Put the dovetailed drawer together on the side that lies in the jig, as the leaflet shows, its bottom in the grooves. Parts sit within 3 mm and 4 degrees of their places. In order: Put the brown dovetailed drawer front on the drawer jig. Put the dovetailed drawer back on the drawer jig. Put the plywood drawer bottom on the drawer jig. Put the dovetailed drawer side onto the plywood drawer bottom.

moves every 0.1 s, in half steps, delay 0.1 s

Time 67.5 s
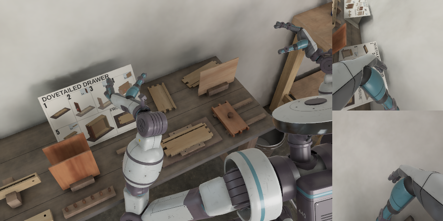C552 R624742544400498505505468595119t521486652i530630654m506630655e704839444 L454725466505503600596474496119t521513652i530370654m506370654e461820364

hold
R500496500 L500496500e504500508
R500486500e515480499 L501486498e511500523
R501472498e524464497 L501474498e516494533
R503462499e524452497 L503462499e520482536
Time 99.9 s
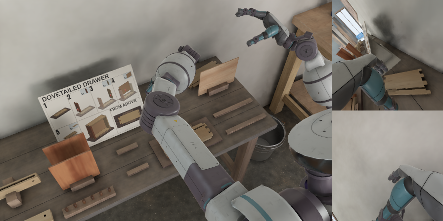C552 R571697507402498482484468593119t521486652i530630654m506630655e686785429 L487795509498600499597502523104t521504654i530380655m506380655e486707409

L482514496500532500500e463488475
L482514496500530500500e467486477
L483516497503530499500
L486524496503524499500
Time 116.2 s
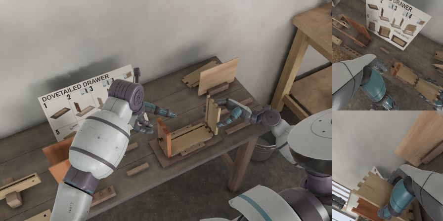C552 R542782465410499456456501590084t522505654i529609655m506609654e676814381 L485735421573567512568428485109t521507653i530377655m506377654e427705303

L439490462523512528500
L439488463521510527500
L440488464522510525500
L440490464524510526500
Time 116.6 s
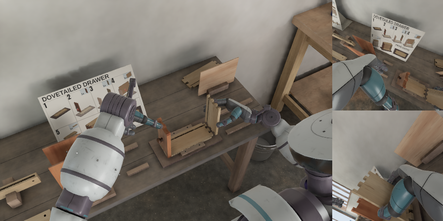C552 R542782465410499456456501590084t522505653i529609655m506609654e676814381 L471733413559578518579448468109t521507653i530377655m506377654e429703286

L442490465523510528500
L443490463521510527500
L446490465522512525500
L449492469524512526500
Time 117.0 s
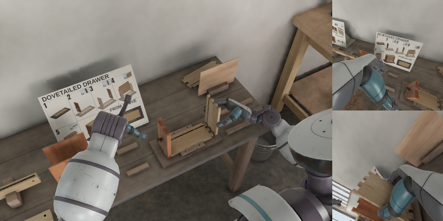C552 R542782465410499456456501590084t522505653i529609655m506609654e676814381 L457731406545585528584471454109t521507653i530377655m506377654e434701267

L455494470522510525500
L460494473516506517500
L468494480510504511500
L482498491
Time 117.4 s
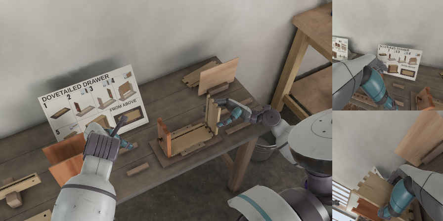C552 R542782464410499456456501590084t522505653i529609655m506609654e676814381 L447729400533587537583492444109t521507653i530377655m506377654e441699251

hold
Rt501532498i500480499m501489499
L500500500
R499500502
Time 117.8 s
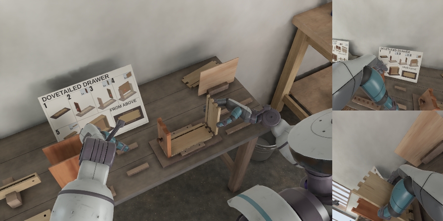C552 R542782465410499456456501590084t522505653i529609655m506609654e676814381 L445729399531587539582495443109t521507653i530377655m506377654e442698248

R489510503501502503500
R480520506502504504500
R484516504
hold
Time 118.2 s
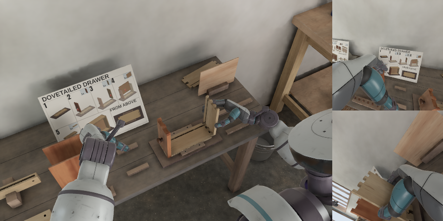C552 R540785465410498457457500591084t522505653i530609655m506609654e673815380 L445729399531587539583495444109t521507653i530377655m506377654e443698248

hold
hold
hold
R500504500
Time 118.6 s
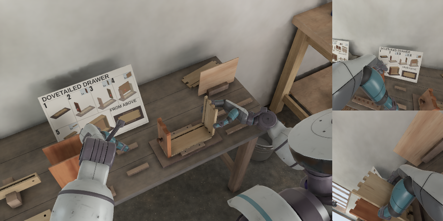C552 R539785466409498458458499591084t522505653i530609655m506609654e672816379 L445729399531587539582495444109t521507653i530377655m506377654e443698248

R500510500
R502512501
R502510501
R500510500
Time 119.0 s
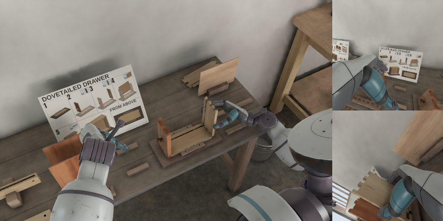C552 R539787466409498458458500591084t522505653i530609655m506609654e672816379 L445729399531587539582495444109t521507653i530377655m506377654e442698248

R500512500
R500512500
R500512500
hold
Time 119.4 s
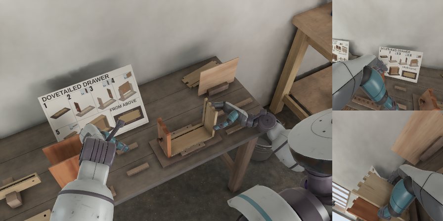C552 R540789466409498458458500591084t522505653i530609655m506609654e672816378 L445729399531587539582495444109t521507653i530377655m506377654e443698248

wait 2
Rt500524499i499485499m500492499
R500502500t500508500i500495500m500497500
R500500500t500499500i500501500m500501500
hold
Ri500501500m500501500
Rt500500501m500501500
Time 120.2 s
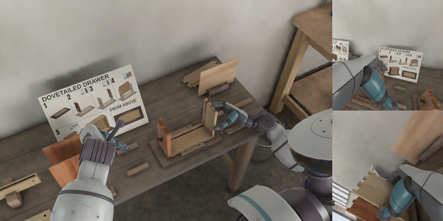C552 R539790466409498458458499591089t523502653i530611655m507611654e671816378 L445729399531587539582495444109t521507653i530377655m506377654e443698248

Rt500498500i500503500m500503500
Rt499494500i500508500m500507500
Rt499492499i500510500m500510500
R503500502t499493500i500509500m499509500
R518502509
R533504515
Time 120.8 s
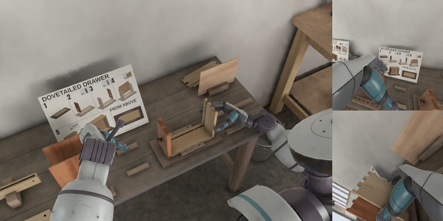C552 R540790466409498458458500591108t522494653i530622655m506621654e672816378 L445729399531587539582495444109t521507653i530377655m506377654e443698248

R541504518
R538502518
R523500512
hold
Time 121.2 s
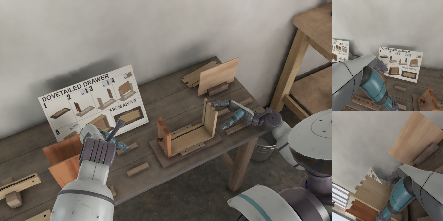C552 R548790469409498458458500591111t522493654i530624655m506623654e676815378 L445729399531587539582495444109t521507653i530377655m506377654e443698248

R502500501
hold
hold
hold
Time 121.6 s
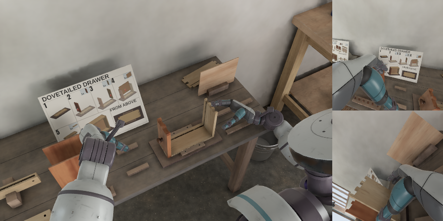C552 R549790470409498458458500591111t522493654i530624655m506623654e676815378 L445729399531587539582495444109t521507653i530377655m506377654e442698248

R507486511499498497500t500502500i499497500m500496500
R515470525500498493500t500506500i499493500m500493500
R523464542505498484500t500509500i500491500m500490500
R529468553508498475500t500510500i500490500m500490500
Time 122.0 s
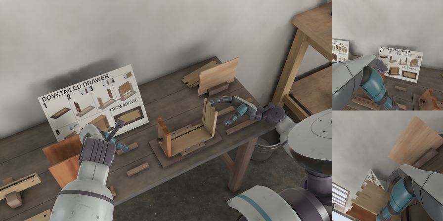C552 R551787473410501457457501590101t522497654i530618655m506618654e678813382 L444729399531587539582495444109t521507653i530377655m506377654e443698248

R532466559512498470500t500510500i500490500m500490500
R532466562513498468500t500510500i500490500m500490500
R527464563514496466500t500509500i500490500m500489500
R525460567516496465500t500509500i500489500m500489500
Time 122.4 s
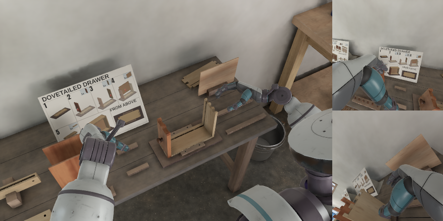C552 R558781486413525456456503590075t522510654i530605655m506605654e689802401 L445729399531587539582495444109t521507653i530377655m506377654e443698248

R521454569516498465500t500509500i500489500m500489500
R517450571515498467500t500509500i500489500m500489500
R512440573517498468500t500509500i500490500m500489500
R505434573519498469500t500509500i500494500m500495500
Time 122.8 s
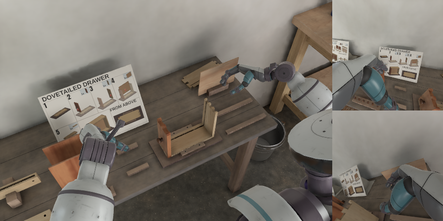C552 R562773500422547458455504589052t522520654i530592655m506592654e693788421 L445729399531587539583495444109t521507653i530377655m506377654e442698248

R497428573519498469500t500510500i500495500m500496500
R488426573519500469500t500506499i500494499m500497500
R480426572519500472500t500500499i500498500m500499500
R474436569521500473500t500501500m500499500
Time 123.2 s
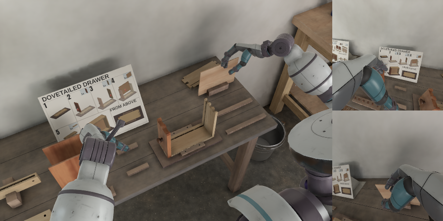C552 R562757518438571466455503589032t522531653i530583654m506584655e687772441 L445729399531587539583495444109t521507653i530377655m506377654e442698248

R472468561522502471500t500507499i500496499m500498499
R474504547521502473500t499500500i500501500m500499500
R482534526515500479500t500501500i501500500
R491546511511500486500t500498500i500502500m500501500
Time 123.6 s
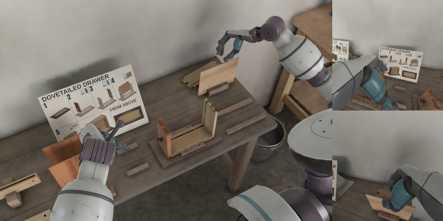C552 R557753530453585477455499589030t521533653i530582654m506583654e676760454 L444729399531587539583495444109t521507653i530377655m506377654e442698248

R499532502i500501500
R501512498
hold
hold
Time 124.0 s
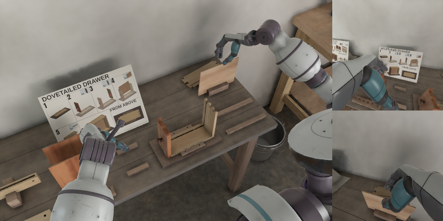C552 R557758531457588480455498589031t521532653i530583654m506584654e675761454 L445729399531587539582495444109t521507653i530377655m506377654e442698248

hold
hold
R496518502
R493534503502502501500
R491548504
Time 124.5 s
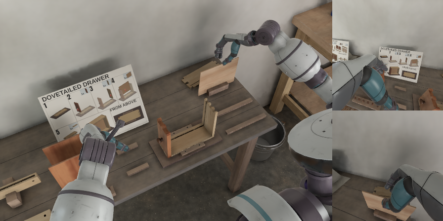C552 R557760531457588481455498589031t521532653i530583654m506584654e675762453 L445729399531587539582495444109t521507653i530377655m506377654e443698248

R491550504503500502500
R495546501502500501500
R497538501
R500530500
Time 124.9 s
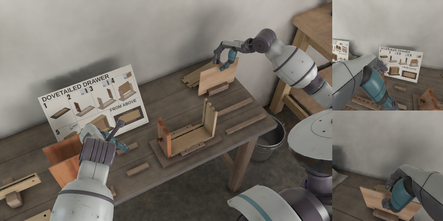C552 R555770532456588482455496589031t521532653i530583654m506584654e675766450 L445729399531587539582495444109t521507653i530377655m506377654e442698248

R500528500
R500518500
hold
hold
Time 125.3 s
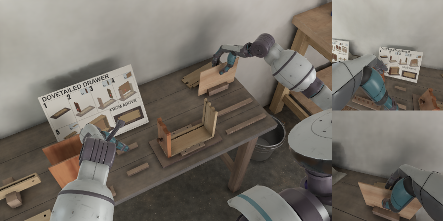C552 R555776532456588482456496590031t521532653i530583654m506584654e675768449 L445729399531587539582495444109t521507653i530377655m506377654e443698248

hold
R500500500t500502500i500497500m500497500
R500502500t500504500i500496500m500496500
Ri500496500m500496500
Rt500503500i500496500m500496500
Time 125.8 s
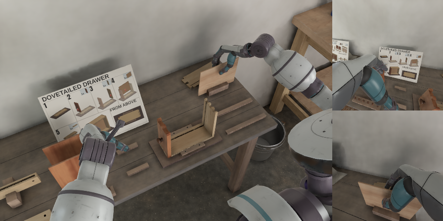C552 R555776532456588482456496590027t522534653i530581654m506581654e675769449 L445729399531587539582495444109t521507653i530377655m506377654e443698248

Rt500503500i500496500m500496500
Ri500496500m500496500
Rt500503500i500495500m500496500
Rt500503500i500495500m500496500
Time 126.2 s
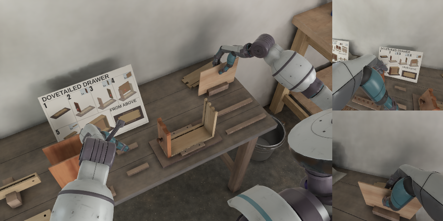C552 R555776532456588482456496590019t522537653i530576654m506576654e675769449 L445729399531587539582495444109t521507653i530377655m506377654e443698248

Rt500503500i500495500m500496500
Rt500503500i500495500m500496500
Rt499503500i500495500m500496500
Rt499503500i500495500m500495500
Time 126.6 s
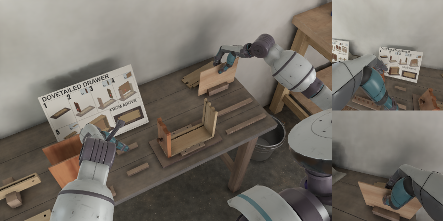C552 R555776532456588482456496590009t522541653i530570655m506571654e675769449 L445729399531587539582495444109t521507653i530377655m506377654e443698248

Rt500504500i500496500m500495500
Rt500504500m500496500
Rt500504499i500497498m500500499
R500500500t501509497i500493497m500499498
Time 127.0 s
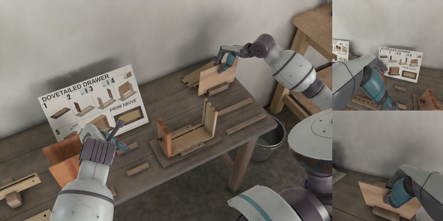C552 R555776532456588482456496590003t521543653i530566655m506566655e675769449 L445729399531587539582495444109t521507653i530377655m506377654e443698248

R500492500t502513495i499491496m500497498
R500482500
R500474500t501512496i499490496m501496498
R500470500i500490497
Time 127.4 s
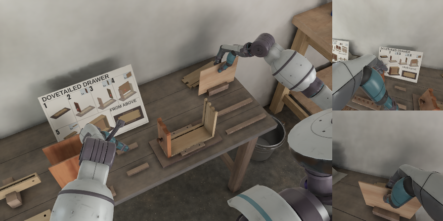C552 R555774532456588482456496590000t521545652i529565654m505566654e675768449 L445729399531587539582495444109t521507653i530377655m506377654e443698248

R500454500
R500442500
R500440500
R500448500
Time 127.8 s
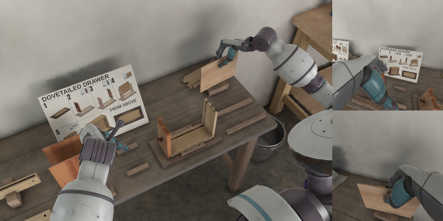C552 R555765532456588482456496590000t521545652i530564655m506566654e674765452 L445729399531587539582495444109t521507653i530377655m506377654e443698248

R500468500
hold
hold
hold
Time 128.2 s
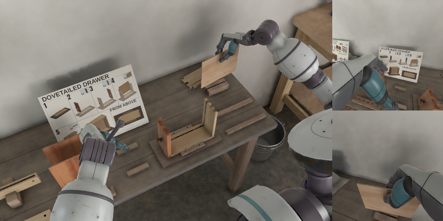C552 R555758532456588482456496590000t521545652i530564655m506567654e673762454 L445729399531587539582495444109t521507653i530377655m506377654e442698248

R493484489
R482468475
R469456455500502500500
R459452440
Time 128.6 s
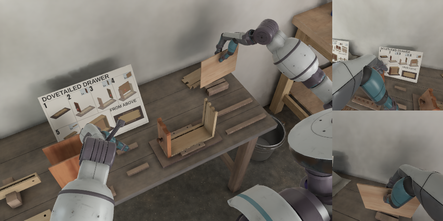C552 R553755530456588482456496590000t521545652i530564655m506567654e672761454 L445729400531587539582495444109t521507653i530377655m506377654e442698248

R453450431500504500500
R450450428498506499500
R451452423
R451452423500504500500e465488516
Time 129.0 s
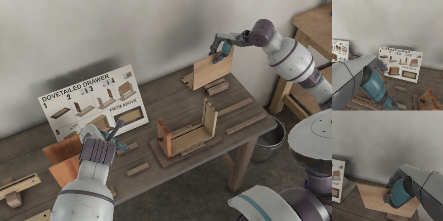C552 R543744515455588483459496591000t521545652i530564655m506567654e667761456 L445729399531587539582495444109t521507653i530377655m506377654e442698248

R452454421500504500500e460488515
R452454421498504499500e451488515
R452454421498504499500t503513496m500496499e448486513
R453456420e445486513 Le501506498
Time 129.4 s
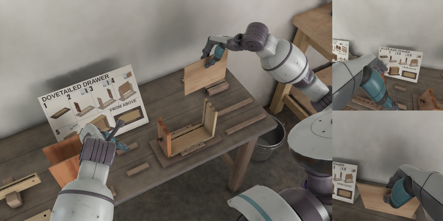C552 R533734498455588485462496593000t521545652i530564655m506567654e658759459 L445729399531587539582495444109t521507653i530377655m506377654e442698248

R454458418500502500500e442488511
R454458418e437486511
R455460416e435482510
R455464416497500501500e434484509
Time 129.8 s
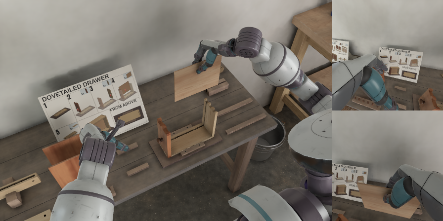C552 R523725481454588486464496593000t521545652i530564655m506566654e645756462 L445729399531587539582495444109t521507653i530377655m506377654e442699248

R455474416e434488504
R459484421500498500500
R471506440
R482522464
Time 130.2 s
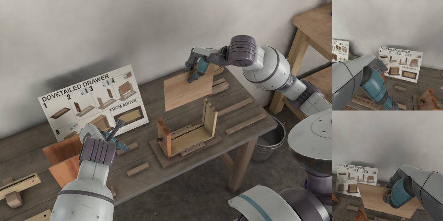C552 R513720463454587486464496593000t521545652i530564655m506566654e632753463 L444729399531587539582495444109t521507653i530377655m506377654e442699248

R493520484
hold
hold
R500500500
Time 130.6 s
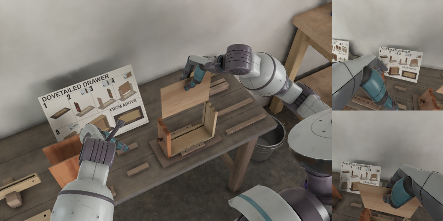C552 R511723458454587486464496593000t521545652i530564655m506566654e629755461 L445729399531587539582495444109t521507653i530377655m506377654e442699248

R498502499
R497512501502500501500
R496522502504500500500
R498528503504500500500
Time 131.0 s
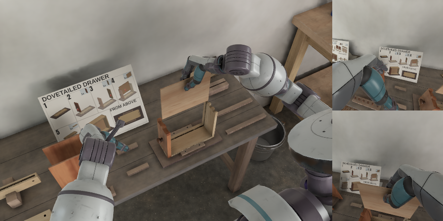C552 R511724458454587486464496593000t521545652i530564655m506566654e630756461 L444729399531587539582495444109t521507653i530377655m506377654e442699248

R497526501504500500500
R498516499
hold
hold
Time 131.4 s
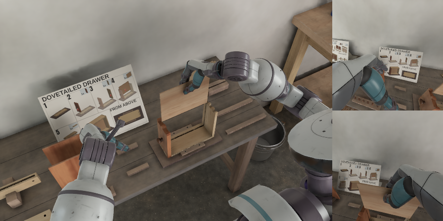C552 R510729459454588488464493593000t521545652i530564655m506566654e632759460 L445729399531587539582495444109t521507653i530377655m506377654e442699248

R502500501
R502502501
R502506501
R502510501
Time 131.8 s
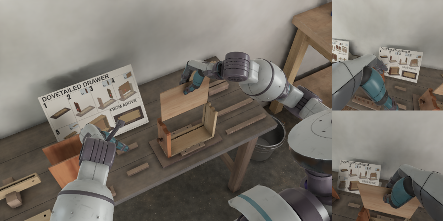C552 R510730459453588488464493593000t521545652i530564655m506566654e632759460 L445729399531587539582495444109t521507653i530377655m506377654e442699248

R500510500
R500508500
hold
hold
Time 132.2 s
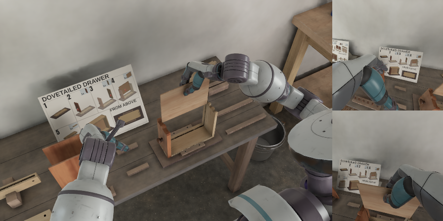C552 R510732459453588488464493593000t521545652i530564655m506566654e633761459 L445729399531587539582495444109t521507653i530377655m506377654e442699248

hold
R500522500
R500546500e522522490
R500564500e529532483
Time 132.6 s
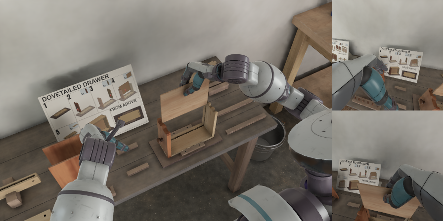C552 R510733459454588489464493593000t521545652i530564655m506566654e634762458 L445729399531587539582495444109t521507653i530377655m506377654e442699248

R500568500e530536478
R498572499e531538477
R500574500e531538477
R500572500e529536476
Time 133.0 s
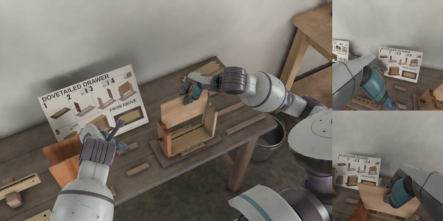C552 R510748459454588488464493593000t521545652i530564655m506566654e640769454 L445729399531587539582495444109t521507653i530377655m506377654e442699248

R500572500e527534474
R500568500502500501500e526530476
R500562500e523526477
R500546500e518520483
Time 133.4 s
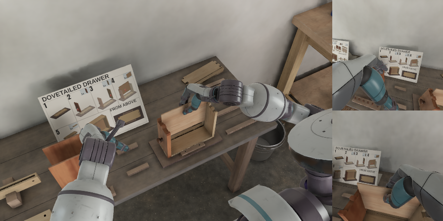C552 R510764459454588489464493593000t521545652i530564655m506566654e646776449 L445729399531587539582495444109t521507653i530377655m506377654e442699248

R500530500e509512489
R500520500e506508494
R499514502e503504495
R499514502
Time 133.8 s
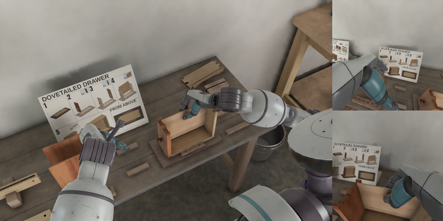C552 R510771459453588489464492593000t521545652i530564655m506566654e649780446 L445729399531587539582495444109t521507653i530377655m506377654e442699248

R500512500
R500508500
R500506500
hold
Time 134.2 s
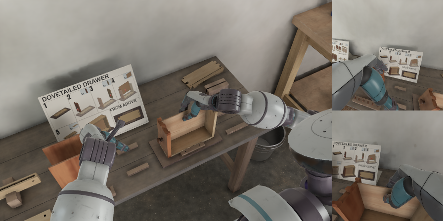C552 R510773459453588489464492593000t522545652i530564655m506566654e650780445 L445729399531587539582495444109t521507653i530377655m506377654e442699248

hold
R499504502t502509497i500493497m500497498
R499502502t501503499i500498499m500499499
Rt500499500i500501500m500501500
hold
Ri500501500m500501500
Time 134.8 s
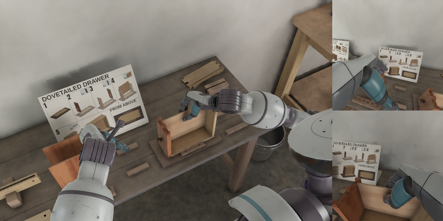C552 R510773459453588489464492593002t522543653i530565655m506567654e650780445 L445729399531587539582495444109t521507653i530377655m506377654e442699248

Rt500499500i500501500m500501500
Rt500497500i500503500m500503500
Rt500493500i500508500m500509500
Rt500489500i500515500m500512500
R500496500t500489500i500515500m500513500
R500478500t500489500i500513500m500512500
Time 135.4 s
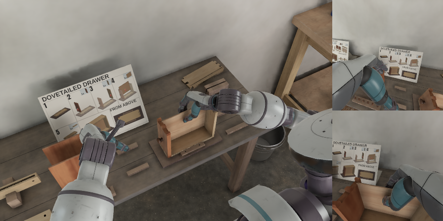C552 R510774459453588489464492593019t522536653i530574655m506576654e650780445 L445729399531587539582495444109t521507653i530377655m506377654e442699248

R500454500t500490500i500511500m500511500
R498432508499498497500t500489500i500511500m500511500e472462530
R496422521500496493500t500489500i500511500m500511500e468448541
R496436556495492490500t500489500i500511500m500511500e477444542
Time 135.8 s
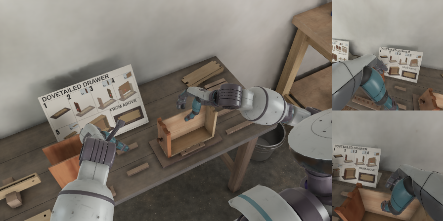C552 R509765460454588489463493593049t521522653i530591655m506591654e646777449 L445729399531587539582495444109t521507653i530377655m506377654e442699248

R498464588490488489500t500489500i500511500m500510500e490448536
R504484605491488492500t500489500i500511500m500510500e501456529
R507500607494490491500t500489500i500510500m500511500e505464522
R514512604496490491500t500489500i500510500m500511500e507470519
